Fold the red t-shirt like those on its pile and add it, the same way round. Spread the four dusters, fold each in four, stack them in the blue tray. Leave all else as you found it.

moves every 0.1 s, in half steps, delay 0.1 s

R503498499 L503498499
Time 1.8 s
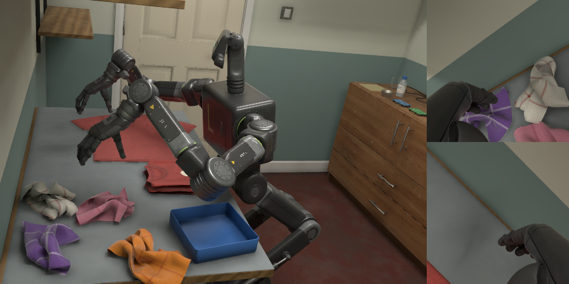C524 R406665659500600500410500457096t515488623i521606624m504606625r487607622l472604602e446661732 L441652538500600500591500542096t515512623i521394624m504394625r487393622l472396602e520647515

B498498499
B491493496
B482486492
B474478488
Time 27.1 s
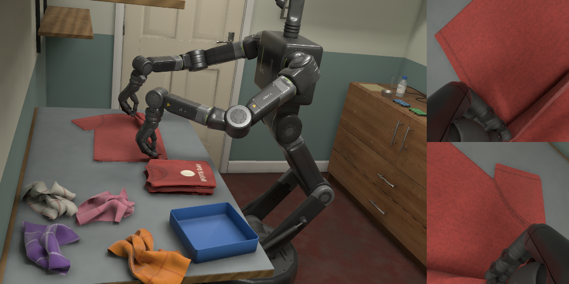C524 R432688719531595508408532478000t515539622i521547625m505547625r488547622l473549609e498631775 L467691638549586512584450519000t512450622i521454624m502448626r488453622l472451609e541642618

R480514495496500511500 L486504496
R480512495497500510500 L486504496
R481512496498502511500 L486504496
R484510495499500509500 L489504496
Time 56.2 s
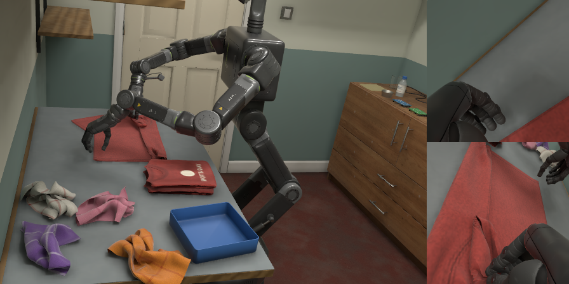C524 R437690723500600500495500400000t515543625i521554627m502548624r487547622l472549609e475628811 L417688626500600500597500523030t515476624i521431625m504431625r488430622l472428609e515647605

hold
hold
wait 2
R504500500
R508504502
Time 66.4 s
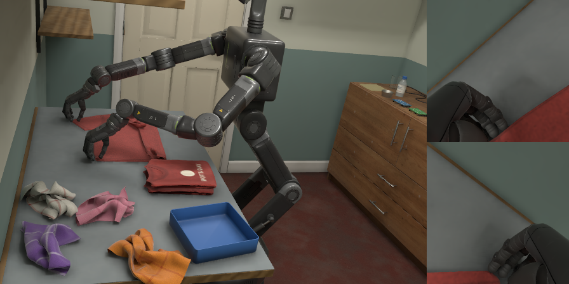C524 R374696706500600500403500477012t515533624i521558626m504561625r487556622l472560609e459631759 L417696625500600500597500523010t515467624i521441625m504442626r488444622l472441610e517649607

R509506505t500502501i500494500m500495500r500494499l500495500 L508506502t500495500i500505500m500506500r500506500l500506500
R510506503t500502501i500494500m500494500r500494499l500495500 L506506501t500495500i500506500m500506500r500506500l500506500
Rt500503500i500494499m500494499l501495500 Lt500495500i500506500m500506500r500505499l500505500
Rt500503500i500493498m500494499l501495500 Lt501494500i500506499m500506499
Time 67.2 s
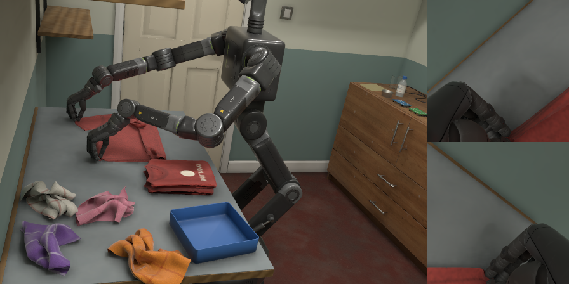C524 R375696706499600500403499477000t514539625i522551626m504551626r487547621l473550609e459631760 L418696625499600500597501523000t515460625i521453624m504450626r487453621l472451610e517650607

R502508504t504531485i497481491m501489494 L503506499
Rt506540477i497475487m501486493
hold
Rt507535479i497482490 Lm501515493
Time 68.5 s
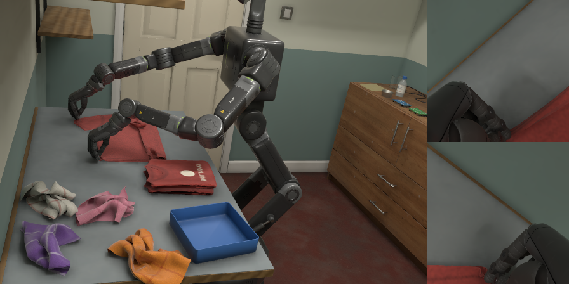C524 R377691707498600500403498477000t512548621i521545624m508553628r487547621l473549609e459631765 L419694625499600500597501523000t512454623i521453625m503450627r487453621l472451610e518650606

R538440511498500503500i497482490 L518474506500500504500
R539442509 L516474505498500503500
R541448510499500502500 L517476503498500503500
R542452511499500502500t507526485i498487492m496488492r500504500l500504500e504484544 L517478503
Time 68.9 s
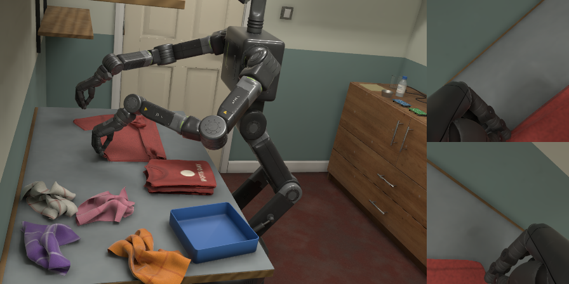C524 R384680709496600499403496477000t512548621i521545624m508553628r487547621l473549609e460629776 L422690626496600499597504523000t512453623i521453625m503450627r487453621l472451610e521650604

R548454512499500502500 L520480505501500503500
R553456513498500503500t508527484i498486492m498487492 L522480506500500504500
R556462515t506518490i499492496m502490494 L524484507
R556466515501500503500t505510495i501497499m502492496 L524484507498500503500
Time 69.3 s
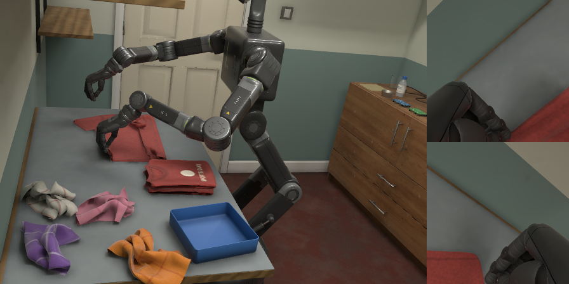C524 R394671711493600498403493477000t511550621i520544623m502553627r487551621l472553609e461627785 L426686627493600499597507523000t512453623i521453625m502450627r487453621l472451610e524649601

R559470514501498503500t504502499i501500501m501494498 L525488505
R557478513t503494502i502504502m500496499 L522490506499500502500
R536486510499500502500m501497499 L514492504
Rt502496501
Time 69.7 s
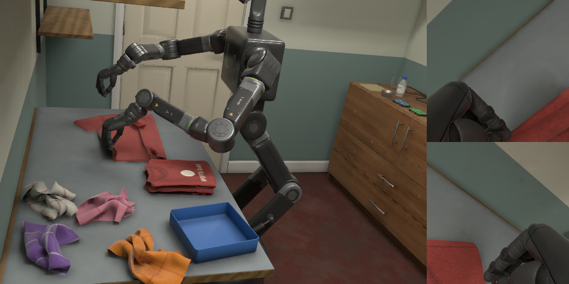C524 R405665714490600498403490477000t511546621i522547624m503553627r487551621l472553609e464626794 L430684628492600498597508523000t512453622i521453625m502449627r487453621l472451610e528650599

hold
Ri501503501
L502498501
hold
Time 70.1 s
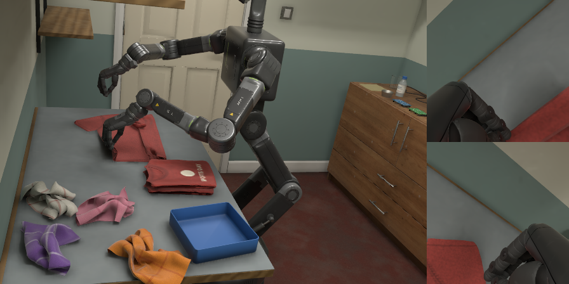C524 R405665714491600498403490477000t512546621i523547625m504553627r487551621l472553609e464626794 L430684628492600498597508523000t512453622i521453625m502449627r487453621l472451610e528650599

Rt501497501
R494498499501504498500t501495501i501503501m500500499r500502501l500502500
R480500495501512498500t501488502i501510503m500508500r500509501l499507501 L502498501
R467502490499520497500t500480502i500520502m499514500r500513500l499514501
R458506489499526497500t500481501i500516500m500517500r500518500l500516500e483496455
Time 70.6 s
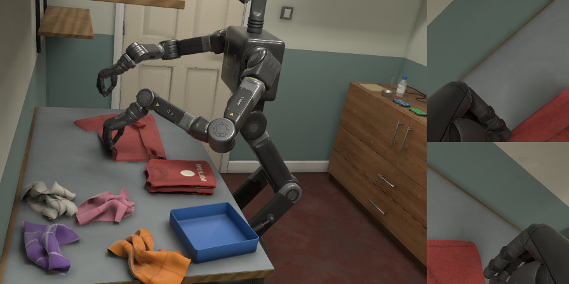C524 R403665713491600498402491480000t512541622i524552626m504554626r487554622l472555609e463626792 L430684628492600498597508523000t512453622i521453625m502449627r487453621l472451610e528650599

R453510489499530497500t501487500i499515500m500513499r500512500
R453516489500532496500t501494500i499507498r500508500l501508499
R456524488500532496500i498504499
R456530488500534496500t501500501
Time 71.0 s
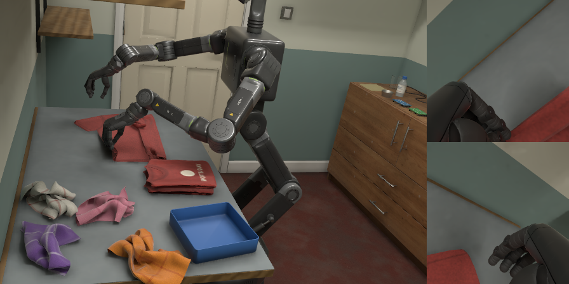C524 R394668711494600499400494500034t513522623i523571627m503571626r487571622l472571609e460626781 L430684628492600498597508523000t512453622i521453625m502449627r487453621l472451610e528650599

R459536490500536496500
R461538491499536497500m501499500
R467542492499536497500t501500501i499500500
R473544495499534497500
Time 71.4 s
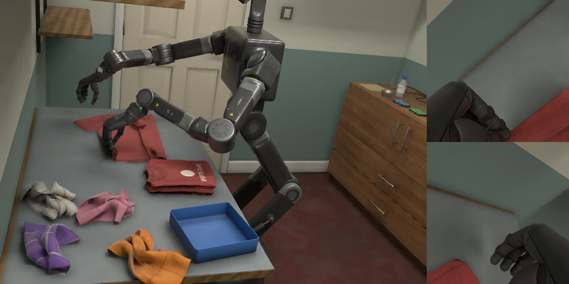C524 R385676709498600500403498525035t514522624i522572626m504572626r487572622l472574609e458628767 L430684628492600498597508523000t512453622i521453625m502449627r487453621l472451610e528650599

R477546496499534497500t501500500
R481550496501530498500
R488552497500526500500
R492556498500522500500
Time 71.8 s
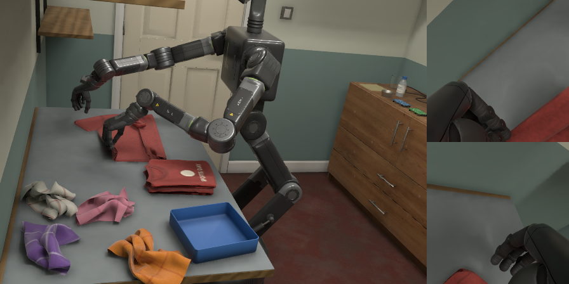C524 R380687707501600500413501549034t515522624i521572626m504571626r487572622l472574609e460628747 L430684628492600498597508523000t512453622i521453625m502449627r487453621l472451610e528650599

R496544500499516502500
R499520502501508503500
hold
L501498503499500502500
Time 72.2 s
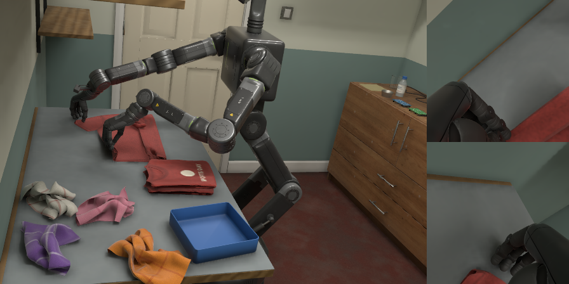C524 R378695707501600500418501557034t515522624i521572626m504571626r487572622l472574609e462628739 L430684628492600498597508523000t512453622i521453625m502449627r487453621l472451610e528650599

hold
hold
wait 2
R503500502
R503502502
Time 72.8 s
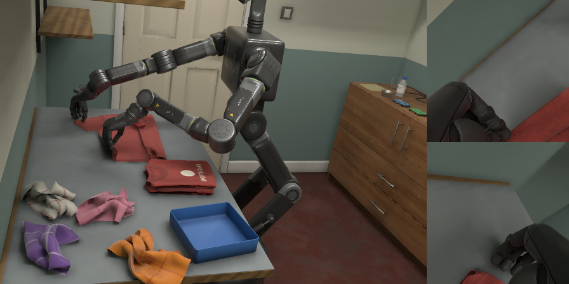C524 R378694707500600500418500557034t515522624i521572626m504571626r487572622l472574609e462628739 L430684628491600498597509523000t512453622i521453625m502449627r487453621l472451610e528650599

R503504502
R503504502
R502506504
R501504503
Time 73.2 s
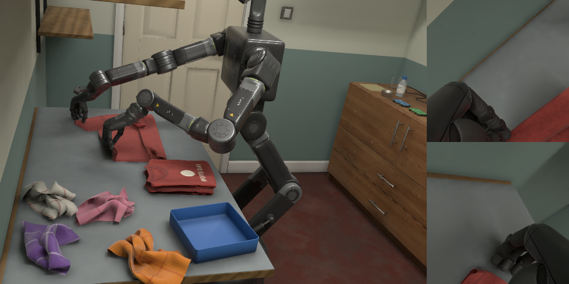C524 R379696707500600500418500557034t515522624i521572626m504571626r487572622l472574609e463628738 L430684628491600498597509523000t512453622i521453625m502449627r487453621l472451610e528650599

R502506504
hold
R502504504
L501496503
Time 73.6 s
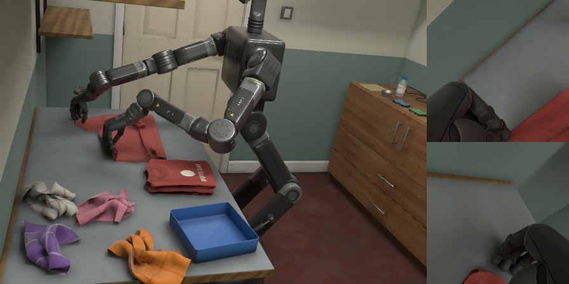C524 R378696707500600500418500557034t514522624i521572626m504571626r487572622l472574609e463628737 L430684628491600498597509523000t512453622i521453625m502449627r487453621l472451610e528650599

hold
Rt501501501
hold
Rt502501501
Rt502502500i500498500m500499500r500499500
R505506503t501507500i500494500m500495500r500495500l500495500
R506506501i500494500m500495500
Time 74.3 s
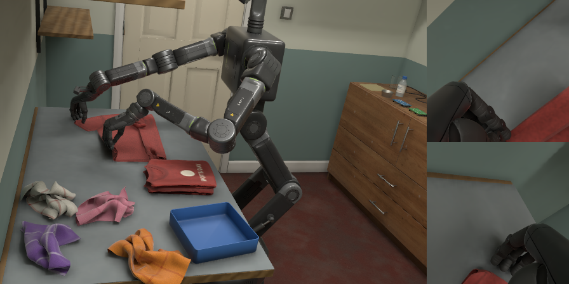C524 R378696707500600500418501557033t514523625i521571626m504571626r487571622l472574609e463628737 L430684628491600498597509523000t512453622i521453625m502449627r487453621l472451610e528650599

R509504501i500493500m500494500r500495500l500495500
R508504502t501507500i500493500m500494500r500495500l500495500
R506506501t501507500i500493500m500494500r500495500l500495500
R506506501t501507500i500493500m500494500r500495500l500495500 L501498503
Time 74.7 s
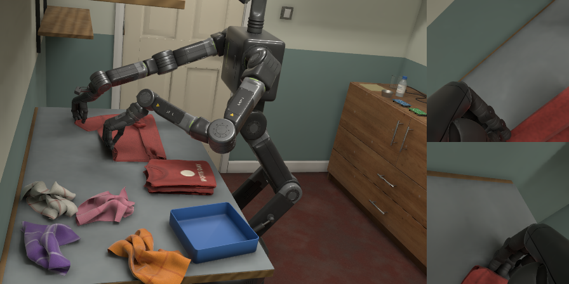C524 R380696706500600500417501556018t514529625i521561626m504562626r487564622l472566609e463629738 L430684628491600498597509523000t512453622i521453625m502449627r487453621l472451610e528650599

R509504501t501508499i500493499m500494499r500495500l500495500
R508504502t501508499i500493499m500494499r500495500l500495500
R508504502t501508499i500494500m500495500r500495500l500495500
R508504502i500495500m500496500r500494500l500495500
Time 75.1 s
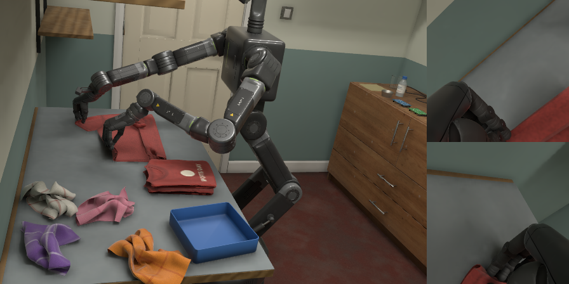C524 R381696705500600500418501557004t514535625i521553626m504555625r487558622l472560609e463630739 L430684628491600498597509523000t512453622i521453625m502449627r487453621l472451610e528650599

Rt501501499i500494499m500496500r500494500l500495500
R504506505i500494498m500495500r500494500l500495500
R502504504m500495500r500494500l501494500
R503504502m500495500r500495500l501494500
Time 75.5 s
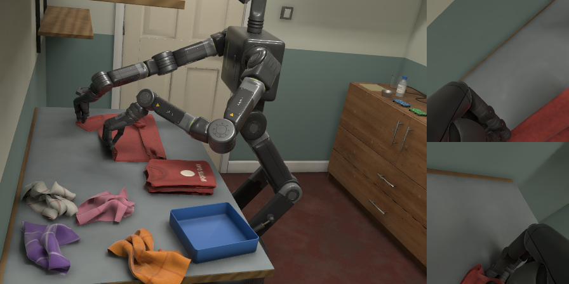C524 R381696705500600500418500557000t515535624i521550625m504551626r487550622l472553609e463630740 L430684628491600498597509523000t512453622i521453625m502449627r487453621l472451610e528650599

Rt501510497i499495498m500498498
R505504503t503525490i498487494m500495495
Rt505538481i498479489m501491493
R504504505t506539479i499477488m501489494
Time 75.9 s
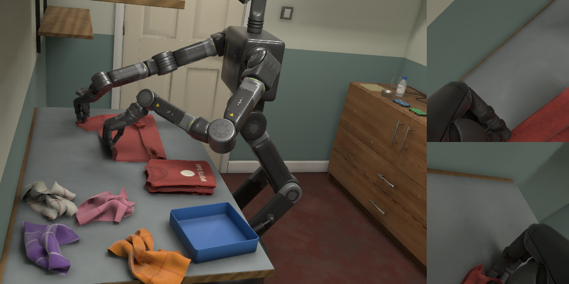C524 R381696705500600500418500557000t513537624i518550625m504551625r487547622l473549609e463630740 L430684628491600498597509523000t512453622i521453625m502449627r487453621l472451610e528650599

hold
hold
hold
hold
R505486508500494500500i497476488
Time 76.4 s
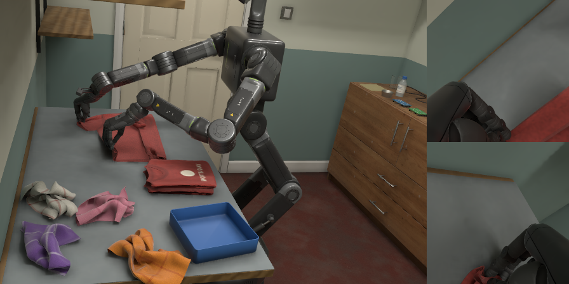C524 R381696705500600500418500557000t514539623i521551626m505551625r487547622l473549609e463630740 L430684628491600498597509523000t512453622i521453625m502449627r487453621l472451610e528650599

R511472513500488500500
R516458516500482500500
R520450517500478500500m500487493
R523448516500474500500
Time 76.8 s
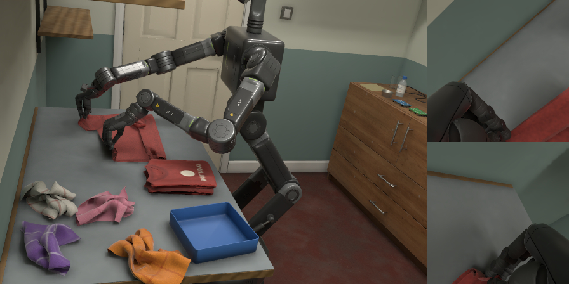C524 R384689707500600500412500547000t514540623i522550626m505552626r487547622l473549609e460632754 L430684628491600498597509523000t512453622i521453625m502449627r487453621l472451610e528650599

R528452516499472497500
R530454516499472497500
R530454516500472500500
R533454515500470500500
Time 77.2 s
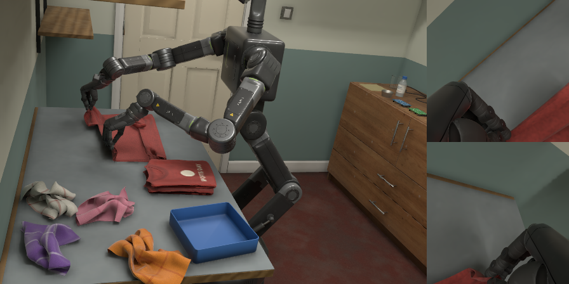C524 R389681710501600500405500531000t514540623i522550626m506551626r487547622l473549609e460632765 L430684628491600498597509523000t512453622i521453625m502449627r487453621l472451610e528650599

R535456516500470500500e501486561
R537460515500470500500e502484559
R536466514500472500500
R534472513499474497500
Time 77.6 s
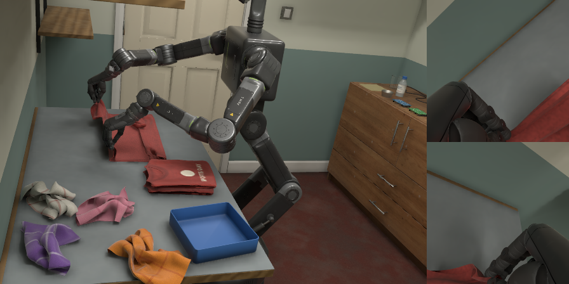C524 R396673713500600501401499510000t514540623i522550626m506551626r487547622l473549609e460630777 L430684628491600498597509523000t512453622i521453625m502449627r487453621l472451610e528650599

R532474512499476497500
R530480508500480500500
R526486506500484500500
R519490504500490500500
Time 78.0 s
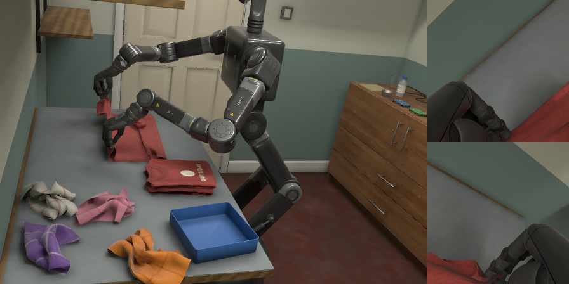C524 R402668714500600501400500495000t514540623i522550626m506551626r487547622l473549609e462629786 L430684628491600498597509523000t512453622i521453625m502449627r487453621l472451610e528650599

R507494504
hold
hold
hold
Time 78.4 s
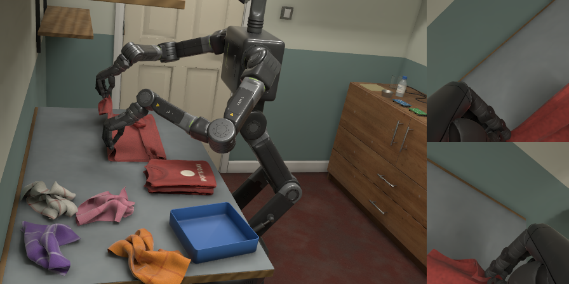C524 R403668715500600501400500492000t514540623i522550626m506551626r487547622l473549609e462628788 L430684628491600498597509523000t512453622i521453625m502449627r487453621l472451610e528650599

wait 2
R502498501500498500500
hold
R506496501500496500500 L504498500
R514492504499494502500 L508496502
R522488506499488502500 L511496504501500503500
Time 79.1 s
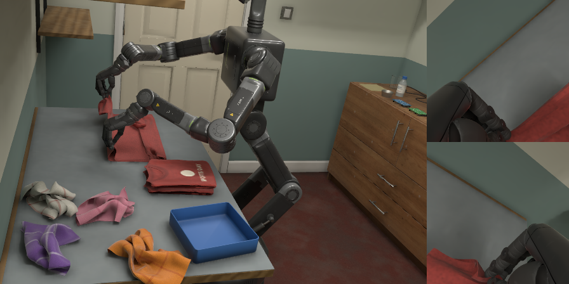C524 R404667715500600501401500490000t514540623i522550626m506551626r487547622l473549609e463628789 L430684628491600498597509523000t512453622i521453625m502449627r487453621l472451610e528650599

R528488507499486502500 L514496504
R531490507499484502500 L516496505501500503500
R530492508498482503500 L516496505498500503500
R533494508498480503500 L516498505
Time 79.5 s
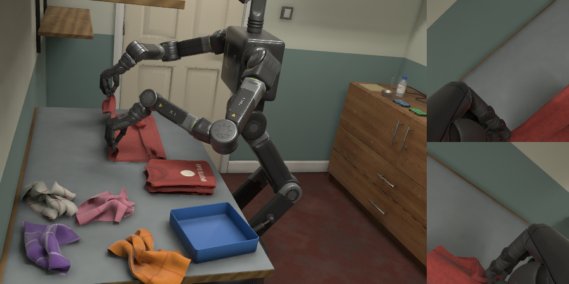C524 R408666716499600500402499481000t514540623i522550626m506551626r487547622l473549609e464628793 L432683629490599498597510523000t512453622i521453625m502449627r487453621l472451610e530650598

R536496510498480503500 L516498505501502503500
R541496510498480503500 L516500505500502504500
R541498510498480503500 L518500506
R542504511498478503500 L518504506498500503500
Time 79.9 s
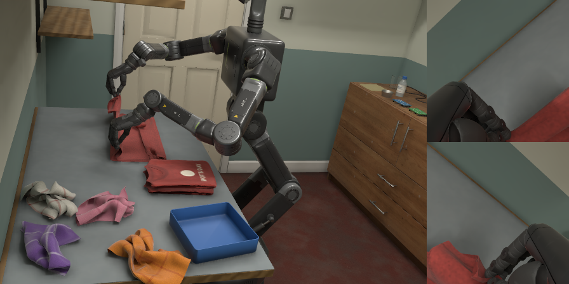C524 R416665717496600498406495466000t514541623i522550626m506551626r487547622l473549609e469628802 L436684630487599497597513522000t512453622i521453625m502449627r487453621l472451610e534651597

R544510512498478503500e524496542 L518506506500500504500
R547518514498478503500e526496543 L517510503
R547526514497478505500 L517510503500500504500
R547532514497478505500 L517508503
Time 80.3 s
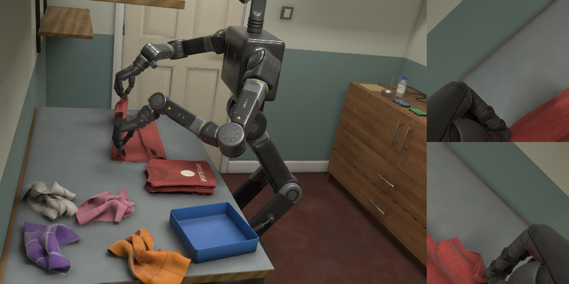C524 R424667719494600496412493454000t514541623i522550626m506551626r487547622l473549609e472628808 L438685630485599497596515522000t512453622i521453625m502449627r487453621l472451610e537652597

R544532512497478505500 L516508505498500503500
R542532511496480502500 L514508504
R538532511496480502500 L514510504499500502500
R533532510496480502500 L512510503501500503500
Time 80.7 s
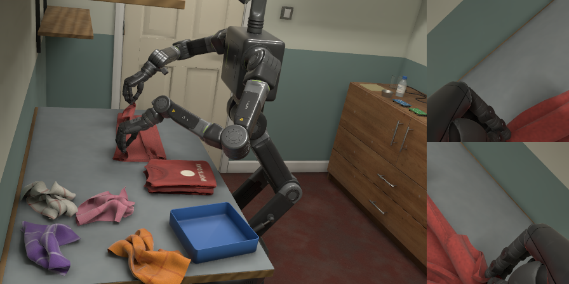C524 R433674722491599493420489441000t514541623i522550626m506551626r487547622l473549609e479629815 L441687631483598496596518522000t512453622i521453625m502449627r487453621l472451610e540653596

R530532508498480503500 L511510502500500504500
R526532506498482503500 L511510502
R525532508498484503500 L511510502499500502500
R522530506496486502500 L508508502499500502500
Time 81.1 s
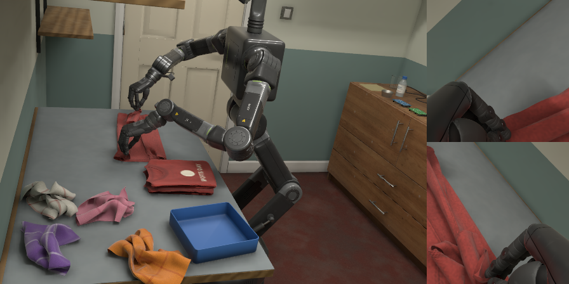C524 R440682723490599490430485430000t513541623i522550626m506552626r487547622l473549609e485630821 L444690632480598496595520522000t512453622i521453625m502449627r487453621l472451610e544654596

R518526506496488502500 L508508502
R513520505497490501500
L503502499
hold
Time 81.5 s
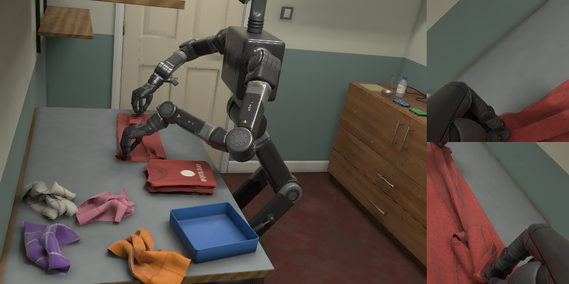C524 R443686724489599487436483425000t513541623i522550626m506552626r487547622l473549609e487630822 L445691632480598496595521522000t512453622i521453625m502449627r487453621l472451610e545655597

hold
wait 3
R499498497 L500498500
hold
hold
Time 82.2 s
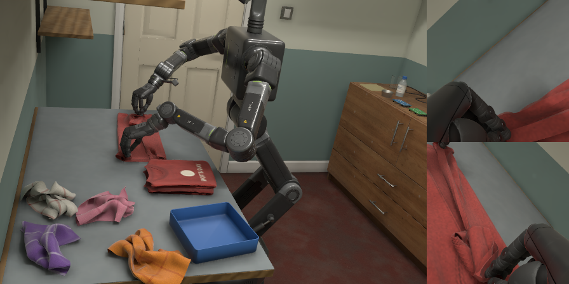C524 R443687724490599487436483425000t513541623i522550626m506552626r487547622l473549609e487630822 L445691632480598496595521522000t512453622i521453625m502449627r487453621l472451610e545655597

R500500500
hold
hold
R497486498502504501500 L498492499
R490472497502508501500 L498484499501500498500
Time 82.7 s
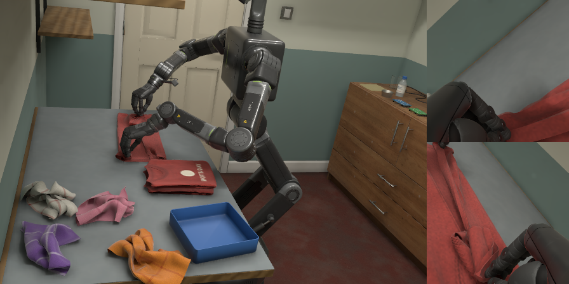C524 R442686724490599487435484425000t513541623i522550626m506552626r487547622l473549609e487630822 L445691632480598496595520522000t512453622i521453625m502449627r487453621l472451610e545655597

R486462496503510499500 L497478498
R481460496501510498500 L497476498500500496500
R481456493501512498500 L495476497500500496500
R476456493503514499500 L492474498500500496500
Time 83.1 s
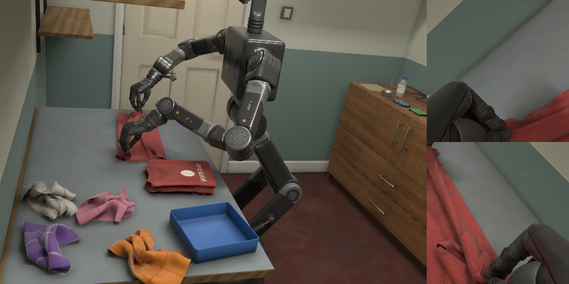C524 R439679723489599489430485430000t513541623i522550626m506552626r487547622l473549609e484629821 L444687632482598496596518522000t512453622i521453625m502449627r487453621l472451610e542653596

R475454492504516498500e473486482 L490474497501500494500
R470452492504516498500 L490472497501500494500
R468452491504516498500 L486472496501500494500
R467452490504518498500 L484472495501500494500
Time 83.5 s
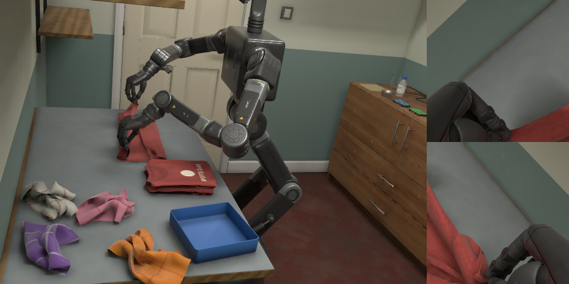C524 R433669722490599492422487438000t513541623i522550626m506552626r487547622l473549609e479626816 L442681631486599497596514523000t512453622i521453625m502449627r487453621l472451610e538651596

R462450489502518497500 L480472495501500494500
R458448489503520495500 L478474494501500494500
R456450488503522495500 L476480493501500494500
R457454486505522496500 L476486493501500494500
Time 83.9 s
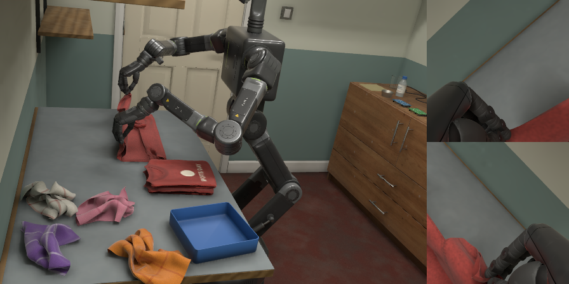C524 R424660720493600496414491450000t514541623i522550626m506552626r487547622l473549609e472624809 L437677630491600498597509523000t512453622i521453625m502449627r487453621l472451610e532649597

R457466486505520496500 L478494494501500494500
R458478489503520495500 L480500495501500494500
R461496491502520497500 L481508496501500494500
R464510490502520497500 L483510497
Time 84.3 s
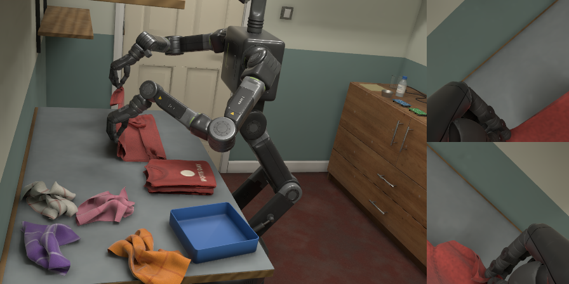C524 R415655717496600499407496463000t514541623i522550626m506552626r487547622l473549609e466623801 L432677629496600499597504523000t512453622i521453625m502449627r487453621l472451610e527648598

R467522492502518497500 L485514498500500496500
R471528494502516497500 L484516495e485496505
R474532494502514497500 L486518496500500496500
R478530494501512498500 L488518497
